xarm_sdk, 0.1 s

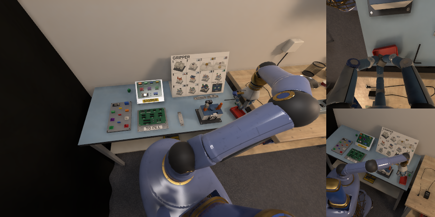R 150 -526 115, -10 -1 -99, 57 -82 -5, 13, tips 0 -13 145, 13 6 146, -14 6 146. Base. Camera 4 116 700, 51 -28 -81, -48 -88 0
arm.set_servo_cartesian([150.5, -526.3, 115.3, -177.2, 5.2, 35.1])
arm.set_gripper_position(77)
arm.move_thumb(0.0, -13.2, 144.6)
arm.move_index(13.5, 6.4, 145.8)
arm.move_middle(-13.9, 6.3, 145.7)
base.move(0.0, 0.0, 0.0)

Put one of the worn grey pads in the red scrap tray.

arm.set_servo_cartesian([133.0, -555.1, 87.2, -177.0, 7.3, 25.9])
arm.set_gripper_position(2)
arm.move_thumb(0.0, -6.5, 141.5)
arm.move_index(-3.3, 1.3, 136.7)
arm.move_middle(3.1, 1.1, 136.7)
base.move(0.1, 0.0, 0.0)
